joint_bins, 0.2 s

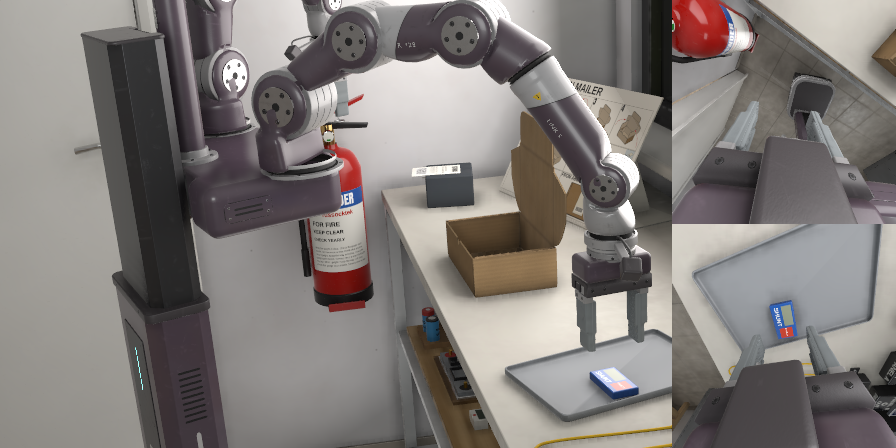R joints 54 55 22 68 0 35 -131, 339 -574 83, 0 0 -100, 97 -24 0, 62. L joints 24 4 25 111 0 39 -24, 354 315 286, 1 0 -100, 0 -100 0, 70. Torso joints 792. Base. Camera -494 -1555 676, 39 87 -30, 90 -43 -10

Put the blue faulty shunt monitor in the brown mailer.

128 147 128 116 128 121 128 167 128 128 128 128 128 128 128 190 128 128 128 128
